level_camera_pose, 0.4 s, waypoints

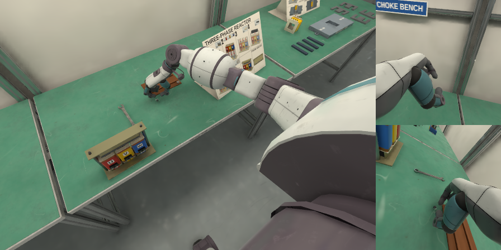R -154 709 650, 0 100 1, -99 0 -16, 8, tips 24 38 133, 26 78 135, 9 54 93. L -790 356 212, 12 67 73, 84 32 -43, 18, tips 24 -31 134, 25 -86 135, 8 -54 93. Base. Camera 1500, 0 83 55, 100 0 0
R462677413500600501401500484008t500500500i500500500m500500500 L302589303512567573584532457018t500500500i500500500m500500500 B500500500

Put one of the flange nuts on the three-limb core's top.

R459680411500600500415500448007 L302589303512567573584532456018t500501500
